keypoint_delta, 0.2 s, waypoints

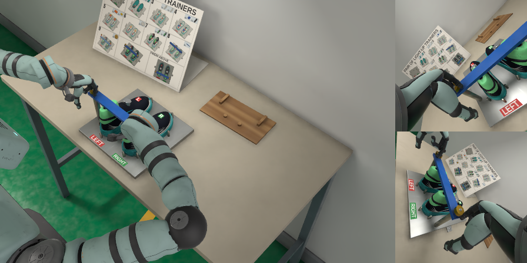R -134 1038 823, 0 100 0, 14 0 99, 38, tips 13 3 104, 11 70 105, 5 37 62. L -333 1039 991, 0 100 0, -61 0 -79, 37, tips 13 -3 105, 14 -69 106, 5 -37 62. Base. Camera 1195, 1 77 64, 100 -1 0

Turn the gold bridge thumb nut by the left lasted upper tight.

R497500495500500504498501495t500500500i503499501m500500500 L496501498496499496502499503t500500500i499494500m500500500 B500500500
